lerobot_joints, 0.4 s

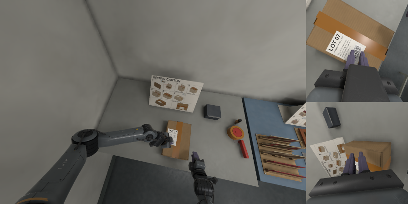R joints -52 20 -21 125 36 -27 -79, 241 -266 187, 69 -16 -71, -69 17 -71, 14. L joints 47 12 -97 84 -36 -25 53, 331 -127 134, 4 -50 -87, -100 -8 0, 18. Torso joints 703. Base. Head 0 63. Camera 223 0 977, 45 0 -89, 0 -100 0
{"right_j1.pos": -52.1, "right_j2.pos": 19.6, "right_j3.pos": -20.6, "right_j4.pos": 124.8, "right_j5.pos": 35.8, "right_j6.pos": -26.6, "right_j7.pos": -79.4, "right_grip.pos": 15, "left_j1.pos": 46.7, "left_j2.pos": 12.3, "left_j3.pos": -96.9, "left_j4.pos": 83.9, "left_j5.pos": -35.6, "left_j6.pos": -25.0, "left_j7.pos": 53.0, "left_grip.pos": 19, "t1.pos": 703.4, "forward.pos": 0.0, "left.pos": 0.0, "turn_left.pos": 0.0, "pan.pos": -0.1, "tilt.pos": 63.1}

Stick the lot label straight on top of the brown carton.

{"right_j1.pos": -52.3, "right_j2.pos": 19.7, "right_j3.pos": -20.5, "right_j4.pos": 124.8, "right_j5.pos": 35.7, "right_j6.pos": -26.4, "right_j7.pos": -79.2, "right_grip.pos": 58, "left_j1.pos": 50.4, "left_j2.pos": 28.2, "left_j3.pos": -95.2, "left_j4.pos": 102.8, "left_j5.pos": -39.8, "left_j6.pos": -26.1, "left_j7.pos": 56.5, "left_grip.pos": 61, "t1.pos": 703.8, "forward.pos": 0.0, "left.pos": -0.1, "turn_left.pos": 0.0, "pan.pos": 0.0, "tilt.pos": 63.1}
